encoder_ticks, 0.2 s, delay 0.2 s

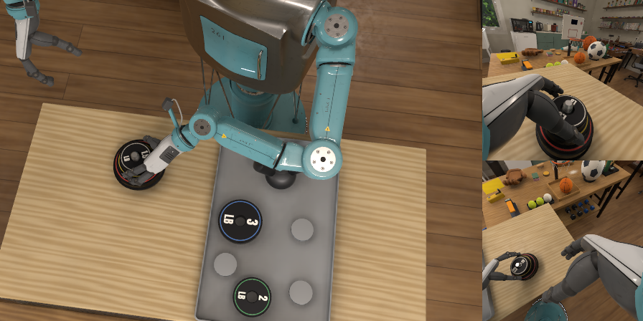R joints 101 60 -52 104 98 -103 92, 476 -258 293, -15 65 -74, 74 -42 -52, 85, tips 15 -3 124, 21 96 126, 4 97 126. L joints 79 26 -80 112 29 -61 117, 529 -61 90, 9 -71 -70, -99 -13 1, 94, tips 15 7 124, 21 -101 125, 4 -102 126. Torso joints 251. Base. Camera 810 378 1313, -31 -16 -94, -49 87 1
3201,2733,1460,3226,3164,875,3100,85,15,-3,124,21,96,126,4,97,126,2949,2343,1132,3325,2374,1353,3379,94,15,7,124,21,-101,125,4,-102,126,251,0,0,2048

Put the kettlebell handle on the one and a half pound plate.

3203,2732,1461,3226,3165,873,3101,84,15,-3,124,21,96,126,4,97,126,3043,2412,1199,3369,2638,1253,3349,93,15,7,124,21,-101,125,4,-101,125,250,0,0,2048
